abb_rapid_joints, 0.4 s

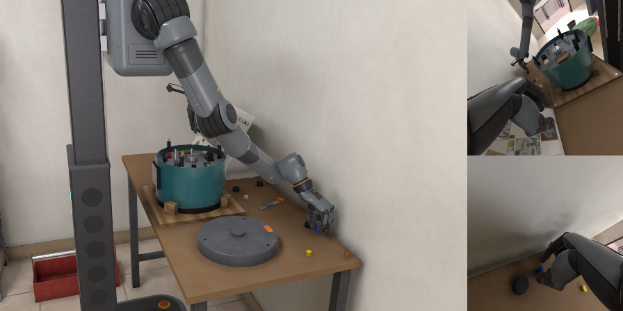R joints 21 15 -42 44 -14 -56 107, 564 -276 24, 1 0 -100, 57 -82 1, 9, tips 17 29 124, 25 64 125, 6 44 75, -13 40 66. L joints -1 91 -40 117 116 -36 -81, 331 330 203, 0 0 -100, -17 99 0, 22, tips 17 -28 123, 25 -66 124, 6 -66 124, -13 -41 67. Torso joints 837. Base. Camera -178 -1300 682, 37 87 -33, 93 -37 5
T_ROB_R: MoveAbsJ [21.5,14.5,-42.3,43.8,-14.4,-55.8,107.5], vmax, fine, tool0;
T_ROB_R: g_MoveTo 8.9;
T_ROB_R: Set_thumb [17.1,28.7,123.8];
T_ROB_R: Set_index [25.1,64.3,125.1];
T_ROB_R: Set_middle [5.6,43.8,74.8];
T_ROB_R: Set_ring [-13.1,39.9,66.5];
T_ROB_L: MoveAbsJ [-1.3,90.6,-39.9,117.4,116.0,-36.4,-81.2], vmax, fine, tool0;
T_ROB_L: g_MoveTo 22.1;
T_ROB_L: Set_thumb [16.8,-27.5,123.0];
T_ROB_L: Set_index [25.3,-66.2,124.4];
T_ROB_L: Set_middle [5.6,-66.1,124.1];
T_ROB_L: Set_ring [-13.1,-40.5,66.6];
Set_torso [836.7];
Set_base [0.0,0.0,0.0];

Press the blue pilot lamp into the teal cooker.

T_ROB_R: MoveAbsJ [21.4,14.6,-42.3,43.9,-14.4,-55.8,107.5], vmax, fine, tool0;
T_ROB_R: g_MoveTo 0.0;
T_ROB_R: Set_thumb [17.1,34.7,123.8];
T_ROB_R: Set_index [25.1,58.3,125.1];
T_ROB_R: Set_middle [5.6,43.4,74.6];
T_ROB_R: Set_ring [-13.2,39.9,66.6];
T_ROB_L: g_MoveTo 22.4;
T_ROB_L: Set_thumb [16.9,-27.9,123.1];
T_ROB_L: Set_index [25.2,-66.4,124.0];
T_ROB_L: Set_middle [5.6,-66.2,124.1];
T_ROB_L: Set_ring [-13.2,-40.5,66.7];
Set_base [-0.1,0.0,0.0];
